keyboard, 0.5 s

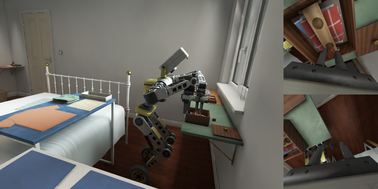R 329 368 1021, -1 100 0, -55 0 -84, 56. L 482 428 1191, -8 97 -22, 55 -15 -82, 27. Base. Camera 1287, 1 26 97, 100 -6 0

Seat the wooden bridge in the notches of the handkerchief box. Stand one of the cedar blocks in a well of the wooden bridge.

L> f18 w2 k2 j1 x9
